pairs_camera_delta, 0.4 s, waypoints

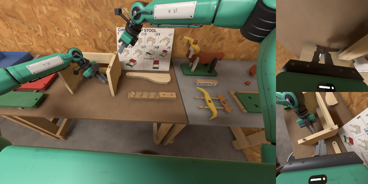R -96 -229 555, -54 40 74, 29 -74 60, 0. L -228 -83 678, 58 55 60, 8 -77 63, 17. Base. Camera 537, 0 -63 -77

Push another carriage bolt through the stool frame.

R: position x=+0 y=+0 z=+0 | L: position x=+2 y=-6 z=-13 grip=-17 | base forward=+0 left=+0 turn_left=+0.0
